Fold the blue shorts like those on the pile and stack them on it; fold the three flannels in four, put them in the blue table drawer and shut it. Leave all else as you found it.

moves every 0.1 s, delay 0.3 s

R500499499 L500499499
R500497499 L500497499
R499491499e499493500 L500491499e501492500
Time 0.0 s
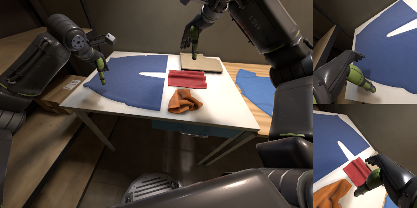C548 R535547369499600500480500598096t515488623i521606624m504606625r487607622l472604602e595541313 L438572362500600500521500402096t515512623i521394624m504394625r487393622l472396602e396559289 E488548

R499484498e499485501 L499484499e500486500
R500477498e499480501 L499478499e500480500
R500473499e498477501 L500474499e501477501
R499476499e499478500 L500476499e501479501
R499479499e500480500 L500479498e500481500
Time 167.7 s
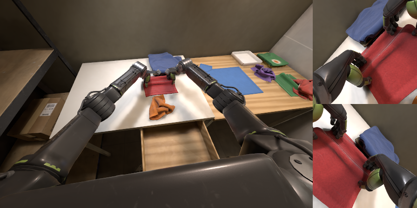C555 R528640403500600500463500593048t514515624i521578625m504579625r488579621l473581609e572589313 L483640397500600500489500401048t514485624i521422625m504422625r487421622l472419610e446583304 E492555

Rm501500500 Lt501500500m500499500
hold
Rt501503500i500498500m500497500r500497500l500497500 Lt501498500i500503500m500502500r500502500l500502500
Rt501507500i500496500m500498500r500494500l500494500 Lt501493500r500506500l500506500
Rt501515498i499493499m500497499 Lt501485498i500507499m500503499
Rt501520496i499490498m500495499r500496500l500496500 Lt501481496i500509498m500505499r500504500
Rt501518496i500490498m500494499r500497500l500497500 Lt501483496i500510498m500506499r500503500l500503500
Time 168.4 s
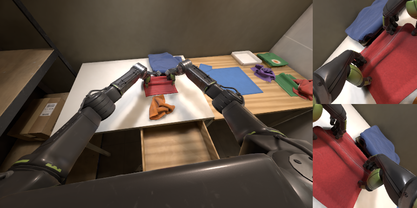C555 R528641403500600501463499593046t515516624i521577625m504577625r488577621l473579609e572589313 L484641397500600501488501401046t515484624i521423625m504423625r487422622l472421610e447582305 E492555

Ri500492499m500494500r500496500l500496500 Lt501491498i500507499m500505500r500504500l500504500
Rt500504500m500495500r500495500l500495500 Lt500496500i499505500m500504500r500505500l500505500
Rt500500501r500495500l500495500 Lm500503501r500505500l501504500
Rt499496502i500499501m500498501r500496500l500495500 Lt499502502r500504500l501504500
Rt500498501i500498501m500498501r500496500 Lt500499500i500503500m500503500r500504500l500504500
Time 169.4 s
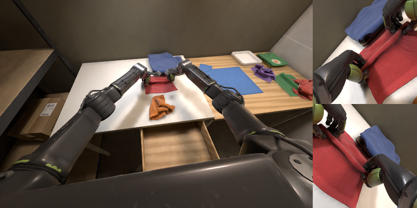C555 R528641403500600501463499593013t516537622i521563624m504567624r488564621l473566610e572589313 L484642397500600501488501401012t516462621i520437624m504434624r488436622l472434610e447582305 E492555

Rt502515494i499490497m500495499r500498500 Lt502485494i500510497m500505499r500502500l500502500
Rt502516493i499488496m500494499r500497500l500497500 Lt502485493i500511497m500505499r500502500l500502500
Lt502484493m500505499r500502500l500503500
Rt502517492i500487496m500495499r500498500l500498500 Li499512496m500506498r500503500
Rm500495499r500498500l500498500 Lt502483492l500502500
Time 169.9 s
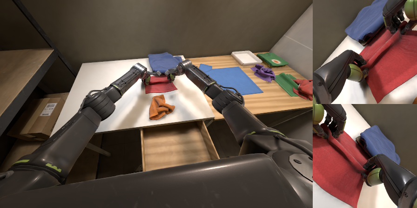C555 R528642403500600501463499593002t516543621i521560624m504561623r488560621l473562609e572589313 L483642397500600500489500401002t516457621i521440624m504439623r488440622l472437610e447582305 E492555

Rt502518492i499486496 Li499513496m500506499r500502500l500502500
Rm500494498r500498500l500498500 Lt502482492
Rt502519491i499486495 Lr500501500
Rt502520491i500485495m500494498r500498500l500498500 Lt502481491i500514495m500506498r500502500l500501500
Lt502480491m501507498l500502500
Rm501494498 Li499515495
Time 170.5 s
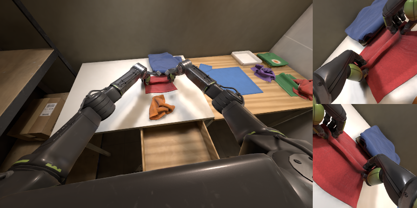C555 R528641403500600501463499593001t516542622i521559625m504558624r488555622l473557610e572589313 L484642397500600501488501401001t516457621i521440624m504441624r488444622l472442610e447582305 E492555

Rt502521490i499484494m501493498r500499500l500499500 Lm500507497r500501500
Ri498484494 Lm500507497r500501500
Rt502522490r500499500 Lt502479490i499516494m500507497r500501500l500501500
Rl500499500 Lr500501500
R500501498r500499500 L498500498
R500496498i499483493m500493497 L498495498
R500490498t502523489 L498489498
R500485498 L499484498m500507497e492491504
R500482498l499499500 L499481498e491487504
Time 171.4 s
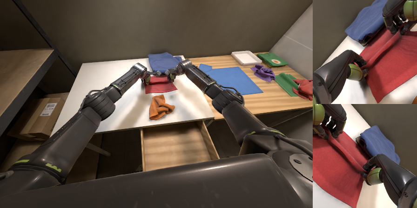C555 R528641403500600501463499593001t516542622i521559625m504557624r488553622l473555610e572589313 L484642397500600501488501401001t516457622i520440625m504442625r488446622l472444610e447582305 E492555

R500480497501500500500 L498480497501499500500e490488504
R499479497r500499500 L498479497m501507497r500501500e491490502
R499479497502500501500 L498478497502500500500e490493501
R499478498 L498478497503500499500e489494501
R498477497502500501500 L497478497503500499500
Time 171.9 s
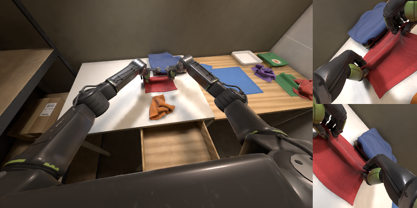C555 R528633402500600501463499593001t515543622i520559625m504557625r488553622l472554610e575587313 L483633396500600501489501401000t516457622i520440625m504442624r488446622l472444610e440577306 E492555

R497477497503500501500 L496478497503500500500i500517494
R496478496505500502500 L495478496504500500500
R494477495506500502500 L492477495505500499500t502478490l500501500
R488477494507500503500 L486477493508500499500m500508497
R481477493509500504500 L480477493511500499500t502478489
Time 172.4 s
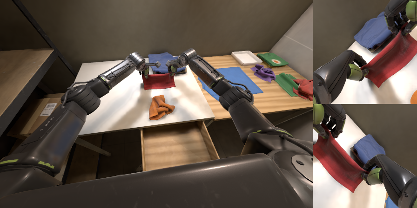C555 R527623402498600505463495593001t515543622i520559625m504557625r488552622l472554610e578585313 L483623396501600506489506401000t516457622i520440625m504442625r488447622l472444610e434575306 E492555

R475479491512500505500 L474479492512500498500t502478489i499518493r500501500
R472481491513500505500 L470481491513500498500l500501500
R471486491512500505500 L469487491513500499500i500518493
R470491492511500505500e491511498 L469492492512500499500
R471496493510500504500e489511499 L470496493511500499500
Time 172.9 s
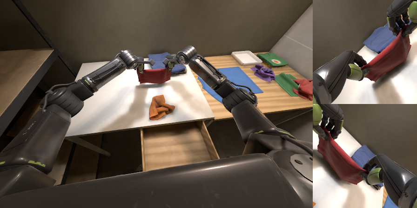C555 R519611400491597521464477590001t515543622i520560626m504558625r488552622l472554610e581587311 L474611394503597523490523403000t516457622i520440626m504443625r488447622l472445610e418576302 E492555

R472499493508500503500 L471499494509500499500t502478489
R472500493508500503500i500481493 L472500494508500499500
R472500494508500503500 L472499494508500499500
R473500494507500503500 L472500494508500499500
R473500494507500503500 L472500494507500499500
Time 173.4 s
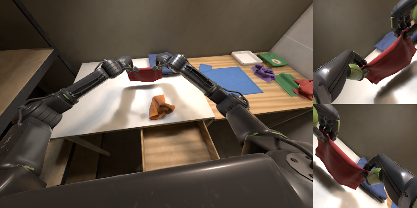C555 R501606397484590541467456583000t515544622i520560626m504558625r488552622l472554610e574594309 L457606391505589544490545411000t517456622i522440626m504442625r488448622l472446610e399581290 E492555

R474500494507500503500m500492497 L473501494507500499500
R474500494506500503500 L474501495507500499500m501509496
R475500495505500502500 L475501495506500500500
R476501495505500502500 L475500495505500500500
R478501495504500502500e481505497 L477501495504500499500
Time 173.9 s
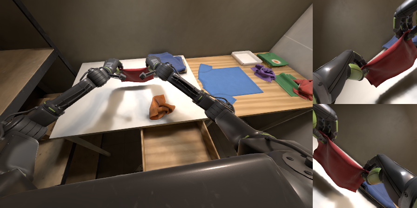C555 R487607395479583552469444577000t516544622i520560626m504558625r488552622l472554610e566600308 L443607389506583555491556418000t517456622i522440626m504442625r488448622l472446610e391585281 E492555

R479501495504500502500l500499500e482503498 L478501496504500499500
R480501495504500501500 L480501496504500500500
R482502495503500501500 L482502496503500500500
R484501496502500501500 L483501497502499500500
R486501497502500501500 L485501497502499500500
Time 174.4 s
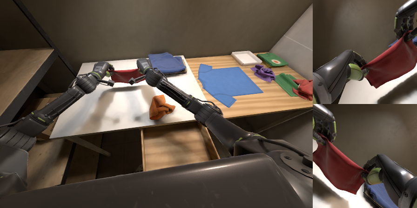C555 R473608393476577559471436571000t516544622i520561626m503558625r488552622l472554610e553604305 L428608387508577563492564424000t517456622i522440626m504443626r488448622l472446610e385587270 E492555

R488500497 L488501497502500500500
R491500497501500501500 L490500497
R495499498 L495499498
hold
hold
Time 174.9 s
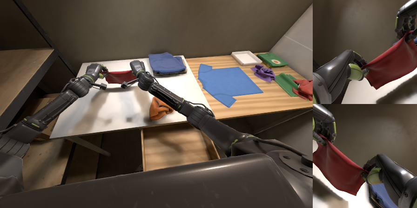C555 R464609392475575562472433569000t516544622i520561626m503558625r488552622l472553610e546606304 L419609386507574566492567426000t517456622i522440626m504443626r488448622l472446610e382588266 E492555

hold
L501498499
hold
R503499500
R504499500
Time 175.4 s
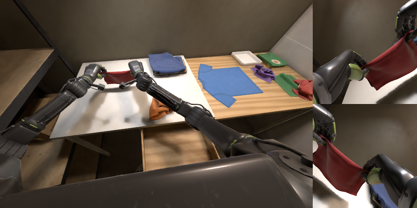C555 R463609391475574562472433569000t516544622i520561626m503558625r488552622l472553610e546606304 L418609385508574566492567426000t517456622i522440626m504443626r488448622l472446610e382588266 E492555

hold
hold
hold
hold
R501501500 L500501501
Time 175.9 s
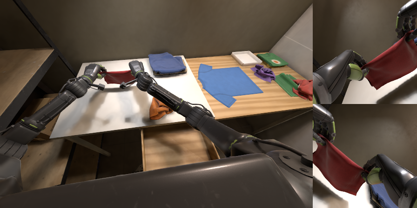C555 R464609392475574562472433569000t516544622i520561626m503558625r488552622l472553610e546606304 L418609385508574566492567426000t517456622i522440626m504443626r488448622l472446610e382588266 E492555

R500504502 L499504502
R499506503 L499506503
R499506503 L499507503
R500507502 L499508502
R500509502 L499508501
R500510501 L499508501
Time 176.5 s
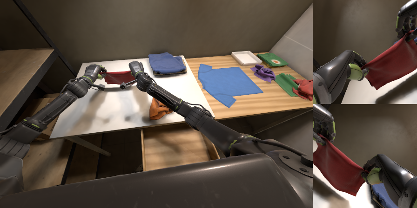C555 R463612393475574562472433569000t516544622i520561626m503558625r488552622l472553610e545606303 L418612387508574566492567426000t517456622i522440626m504443626r488448622l472446610e384589267 E492555

R500510501 L499510501
R500510500 L500511501
R501511499 L500512500
R501512497e499502498 L501512497
R502513495 L501513494
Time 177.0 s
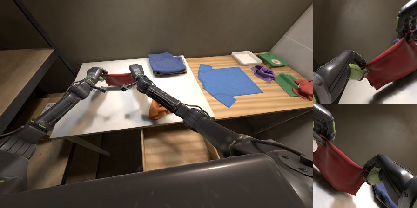C555 R462617394475574562472433569000t516544622i520561626m503558625r488552622l472553610e543607302 L417618388508575566492567426000t517456622i522440626m504443626r488448622l472446610e386593267 E492555

R503513492 L502512491
R503513489 L502513489
R503512487 L502512487
R503512487 L503511487
R504511486 L503510486
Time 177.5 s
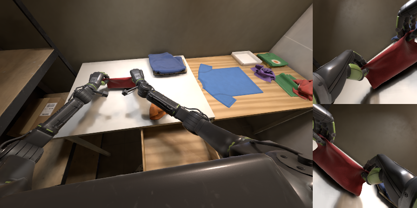C555 R462624392475574562472433569000t516544622i520561626m503558625r488552622l472553610e543610300 L417625386508575566492567426000t517456622i522440626m504443626r488448622l472446610e388597264 E492555

R504509486499500500500 L503510485
R504509485 L503509484499500500500e497503489
R503509483499500499500 L503508484498500500500e496500489
R503507482498500499500 L502507483e497502488
R504506483 L502506483499500501500e497503487
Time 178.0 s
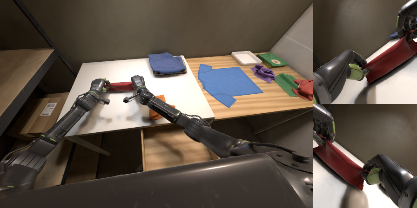C555 R463631385475575562472433569000t516544622i520561626m503558625r488552622l472553610e545615294 L418632379508574566492567426000t517456622i522440626m504442626r488448622l472446610e390604257 E492555

R504506484 L503505483498500501500e497502488
R503504484499500499500 L503504484e498502488
R503503484 L503504484
R503504484499500500500 L503504484499500500500
R503503485499500500500 L502502485
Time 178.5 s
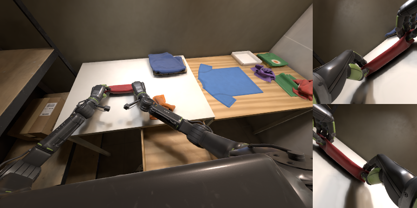C555 R465636377476576560472435571000t516544622i520561626m503558625r488552622l472553610e548619289 L419636370507577564491564424000t517456622i522440626m504443626r488448622l472446610e387604251 E492555

R504502486 L502501486499500500500
R504501487499500500500e506502496 L503502486
R503501487 L503501487
R503501488 L502501488
R503501488 L502501488499500500500
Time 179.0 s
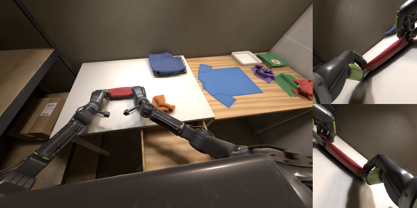C555 R466638368477578558471437572000t516544622i520561626m503558625r488552622l472553610e552622284 L420638362507578562491563423000t517456622i522440626m504443626r488448622l472446610e386605243 E492555

R503500490499500499500 L502500490
R502500491 L502499491
R502500492 L501499492
R502499493 L501499493
hold
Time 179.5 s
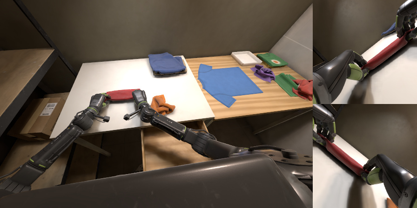C555 R466639362477579557471438573000t516544622i520561626m503558625r488552622l472553610e553624281 L421640356507578562491562422000t517456622i522440626m504443626r488448622l472446610e386606239 E492555

R502499499
hold
hold
R501498499t503521490 L501498498
R501496498t502514494i500485494m501495497r500502500l500503500 L501496498t500486494i498514495m500505497r500497500l500497500
R501496497t500498500i501496498m501502499r500508500l500509500 L500496498t499502500i499504498m500498499r500493500l500493500
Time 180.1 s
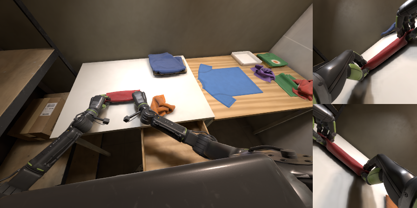C555 R467640360477579557470438573000t516544622i520561626m503558625r488552622l472553610e554624279 L422640354507579561491562422000t517456622i522440626m504443626r488448622l472446610e386606236 E492555

R501496497t499488502i501501499m501504500r500510500l500508500 L500496498t498512502i499498499m500495499r500490500l499491500
Rt499480503i500508499m500510500r500514500l500513500 L500496497t498520502i500491499m500489500r500487500l500486500
R501497498t499484502i500506499m500506500r500506500l500507500 L501496497t498515502i500494500m500494500r500493500l501493500
R501496497t500488501i500509500m500508500r500508500l501508500 L501497497t499512500i500492500m500492500r500491500l501492500
R501496497t500496500i500504500m500504500l500505500 L501497497t500505500l500494500
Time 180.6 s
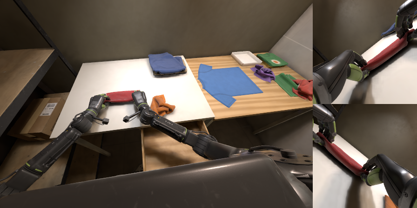C555 R467639359477579557471438573009t516537623i521561625m504561625r488561622l472562610e554625279 L421639353507579562491562422010t516463623i521439625m504439625r488439622l471438610e385605236 E492555

R501497497t500496500i500505501m500505500r500506500l500507500 L501497497t500504500i500495500m500495500r500494500l500493500
R501497497t500496500i500504500m500505500r500505500l500506500 L501497497t500504500i500495500m500495500r500495500l500494499
R502497497i500504500r500504500 L501497497
R502497497t500496500i500504500m500504500r500505500l500504500 L501497497t500504500i500496500m500496500r500496500l500496500
R502497497t500497500m500503500 L501496497
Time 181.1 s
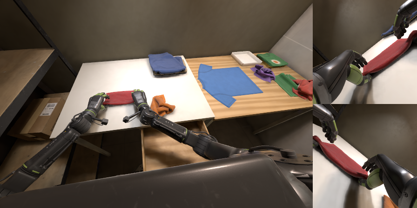C555 R467637358477579557470438573037t515521625i521573625m504573625r488573622l473575610e554625279 L421637352507578562491562422037t515479624i521427625m504427625r487427622l472424609e384604235 E492555

R502497497t500496500i500504500m500504500r500504500l500504500 Lt500504500i500496500m500496500r500496500l500496500
R502497497 L501497497
R502497497t500496500i500504500m500504500r500504500l500504500 L501497497t501504500i500496500m500496500r500496500l500496500
R502497497 L500497497
R503498497 L500497497
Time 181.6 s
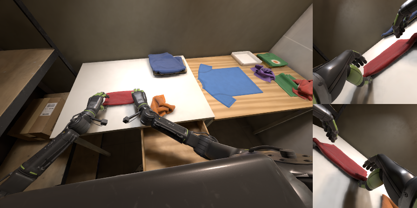C555 R468636357477579557471438573047t515516625i521578625m504578625r488579622l473580610e555625279 L421637351507579562491562422047t514484624i521422625m504422625r487422622l472419609e383603234 E492555

Lt500501500
hold
hold
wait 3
L503498499
hold
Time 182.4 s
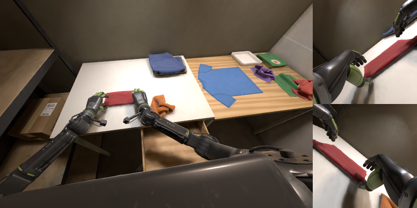C555 R468636356477579557470438573053t515513625i521581625m504581625r488582622l473584610e556625278 L421636350507579562491562422053t515487624i521419625m504419625r487418622l472416609e383603233 E492555

hold
hold
R501495498499500500500 L501496499497500501500
R502492497498500499500 L501493498495500501500
R503490497497501499500 L502490498494501501500
R504489496496501499500e501496508 L503489497493502501500
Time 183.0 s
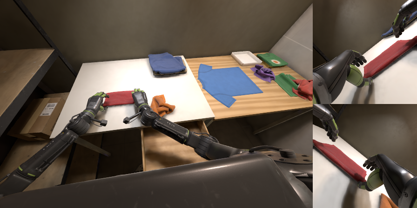C555 R468636356477579557470439573053t515513625i521581625m504581625r488582622l473584610e556625278 L421636349507579561491561422053t515487624i521419625m504419625r487418622l472416609e382601234 E492555

R504487495496500498500e502496510 L502488497492501501500
R505486495495499498500e501496508 L502488498491501501500
R506487496494500498500e500496507 L502489498490502501500
R507486497495500498500 L502490499490503501500l500501500
R509487496496500498500 L503492500491506502500
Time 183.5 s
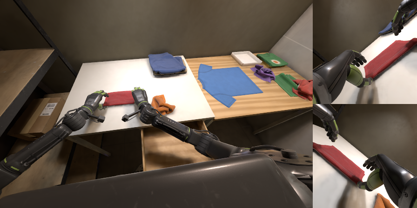C555 R470630354480583552469445577053t515513625i521581625m504581625r488582622l473584610e556623282 L422631348506587550489550414054t515487624i521419625m504419625r487418622l472416609e375590241 E492555

R511487496496501498500 L504492502493509503500m500501500
R513487497497501499500 L504492503493511503500
R515487499497501499500 L506493504493512503500t500499500i500501500m500500501r500501500
R519487499496501499500 L507493506493513503500m500501500
R521487499496500498500 L509494507492513503500t500498500m500501500l500501500
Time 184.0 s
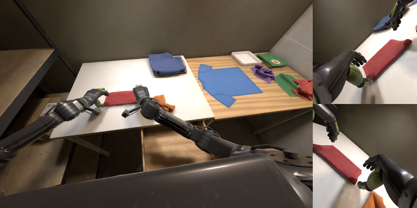C555 R473624352483588544468452582053t515513625i521581625m504581625r488582622l473584610e557622284 L423627348507593536480536409053t515487624i521419625m504419625r487418622l472417609e372581246 E492555

R522488500496500498500 L509494508492513504500t500499500e504489524
R523489500496501499500 L510494508492513504500t500499500i500501500
R525490500496501499500 L510494509492514503500
R525491500496501498500 L511496509492514503500t500499500r500501500
R524492500497501498500e516493505 L511497508493514503500m500501500
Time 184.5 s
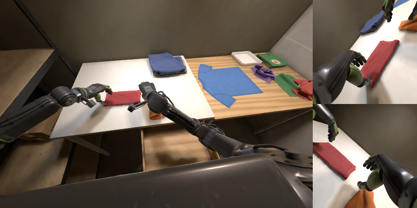C555 R485617351486592538468460586053t515513625i521581625m504581625r488582622l473584610e564619287 L426625352507598519454520413051t515486624i521420625m504420625r487419622l472418609e373573259 E492555

R523494500497501499500 L510498508494514503500
R523496500497501499500 L509498507496515503500
R523496499497501499500 L509499506499516502500t500499500l500501500
R523496499497501499500 L509500506500516501500t499500500
R521496498497501499500 L509501506500515501500
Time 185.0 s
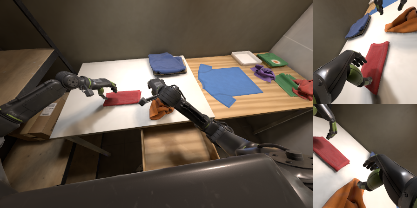C555 R496614351488594532468466588053t515513625i521581625m504581625r488582622l473584610e571617289 L430624356504600505434506425050t515485624i521420625m504421625r487420622l472418609e378573270 E492555

R521497499497501499500 L509502506500515501500
R521497499497501499500 L508503506499514501500t500499500r500501500
R520498500 L508503506499513501500t501500500i500501500
R519498500498500499500 L508503506500513501500
R518497499498500499500 L507503505500512501500
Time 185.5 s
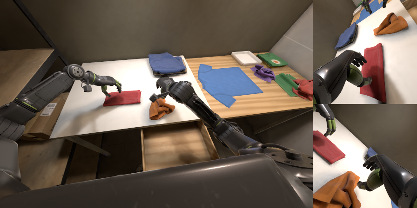C555 R508612350491596527469471591053t515513625i521581625m504581625r488582622l473584610e579615288 L435625359502600502415503447049t515485624i521420625m504421625r487420622l472419609e385575279 E492555

R517497499498501499500 L507503505500511500500
R515499499498501499500 L507504504500510500500
R514499499 L506504504500509501500t500499500
R513499499498500500500 L505503504500508501500t499500500
R512498499 L505503503500508501500
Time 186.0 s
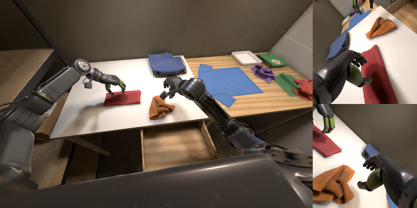C555 R518612350492597523470476592053t515513625i521581625m504581625r488582622l473584610e586612286 L439627363502600501405502469049t515485624i521421625m504421625r488421622l472419609e393576287 E492555

R510499499499500499500 L504502502500507501500
R508499499 L503501501500505500500
hold
R501499499500501500500 L500500499
hold
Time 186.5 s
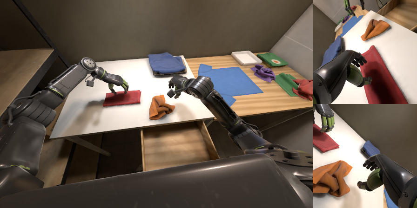C555 R525612350493598520470479593053t515513625i521581625m504581625r488582622l473584610e591610284 L441629365500600500401500485049t515485624i521421625m504421625r488421622l472419609e400577293 E492555

hold
hold
hold
hold
R499499499 L500499499
hold
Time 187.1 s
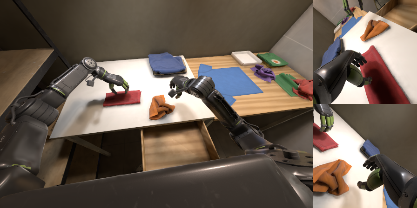C555 R526612350494598520471479593053t515513625i521581625m504581625r488582622l473584610e591610283 L442630366501600500401501486049t515485624i521421625m504421625r488421622l472419609e401577293 E492555

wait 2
L500500498
L500502497
L500505497500501501500
L500506497
L501507496500501500500
L501508496
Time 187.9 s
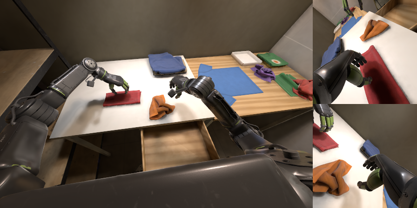C555 R525612350494598520471479593053t515513625i521581625m504581625r488582622l473584610e591610284 L442631365501600500401501486049t515485624i521421625m504421625r488421622l472419609e401577293 E492555

L500508496
L500509497e501501501
L500509498500501500500
L500508498
L501507498
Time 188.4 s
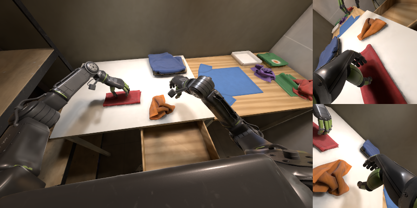C555 R525612350494598520471479593053t515513625i521581625m504581625r488582622l473584610e591610284 L442636364500600500401500488049t515485624i521421625m504421625r488421622l472419609e401579292 E492555

L500506499
L500505499
L500504499
Lm500501500
hold
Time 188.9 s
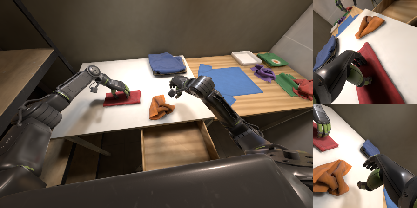C555 R525612350494598520471479593053t515513625i521581625m504581625r488582622l473584610e591610284 L442641363500600500401500489048t515485624i521421625m504421625r488421622l472419609e402581293 E492555

Lt501500500
hold
Lr500504500l500504500
Lt501491499i500504500m500502500r500506500l500506500
L500502498t501483497i500509499m500504499
Lt501477496i499512499m500506499l500503500
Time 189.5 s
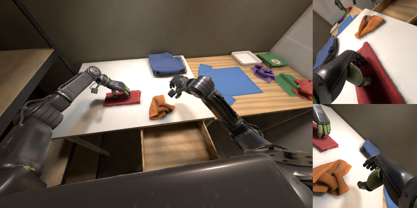C555 R525612350494598520471479593053t515513625i521581625m504581625r488582622l473584610e591610284 L442641364500600500401500489048t515485624i521422625m504422625r488422622l472420609e403581293 E492555

Lt501485497m500506499r500503500l500503500
Lt500495499m500505500r500505500l500505500
Lt500502502m500504501r500506500l500506500
Lt499504502r500505500l500505500
Lt499504502r500504500l501504500
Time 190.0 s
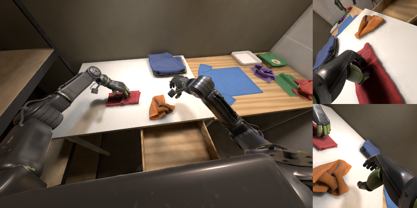C555 R525612350494598520471479593053t515513625i521581625m504581625r488582622l473584610e591610284 L442641364500600500401500489018t516464621i520433624m504429624r488429622l472427609e402581293 E492555

Lt500501500i501502500m500503500r500504500l501503500
Lt500499500l500503500
Lt500497499i500503500m500503500
Lt501489497i500507499m500504499r500502500
Lt502483494i500510497m500506498l500501500
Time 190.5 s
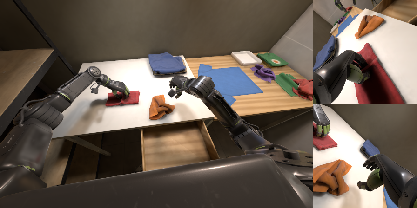C555 R525612350494598520471479593053t515513625i521581625m504581625r488582622l473584610e591610284 L442641364500600500401500489018t516467622i521435624m504433625r488436622l473434609e402581293 E492555

Lt502481492i500512496m500507498r500502500l500502500
Lt502483493i499511497m500506499r500502500l500502500
Li499511497m500505499l500502500
Lt502484493i499512496m500506498r500502500l500502500
Lt502483492i500513496m500506498r500503500l500503500
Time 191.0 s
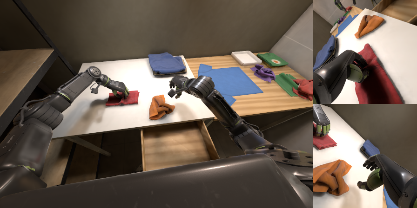C555 R525612350494598520471479593053t515513625i521581625m504581625r488582622l473584610e591610284 L442641364500600500401500489005t516459621i521439624m504438624r488439622l472437609e402581293 E492555

L499501499m500506498
Li499514496
Lt502482492m500506498
Li499514495r500502500l500501500
Lt502481492i500514495m501507498
Ll500501500
Lt502481491i500515495
Lt502480491r500501499l501501500
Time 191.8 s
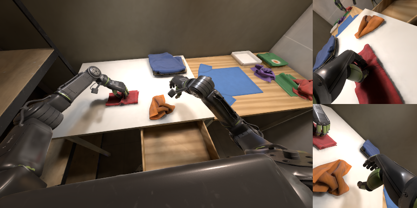C555 R525612350494598520471479593053t515513625i521581625m504581625r488582622l473584610e591610284 L442641364500600500401500489004t516459621i520439625m503439624r488442622l472440609e403581293 E492555

hold
Lm500508498r500501500l500501500
Li498516494m500508497r500501500l500501500
Ll500501500
Lt502479490m500508497r500501500l500501500
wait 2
L499498499r500501500
L499495499
L499492498i500517494
L499489498t502479490
